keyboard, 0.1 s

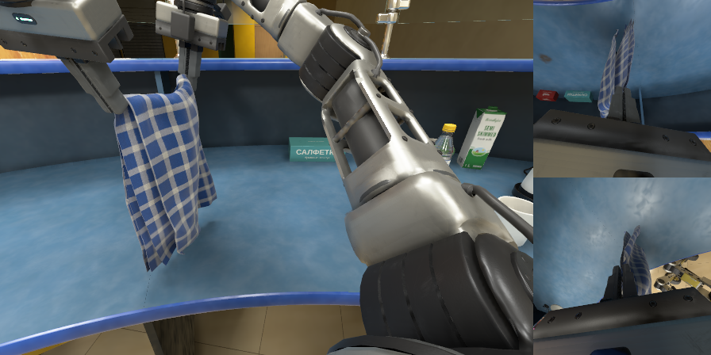R -152 53 498, -24 97 5, 95 25 -19, 5. L -192 53 309, 0 85 53, -98 -10 16, 2. Camera 408, 0 46 89, 100 0 0

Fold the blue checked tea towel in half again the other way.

R> d8 f1 s12 e3 z2 L> a3 f1 s5 e3 x2
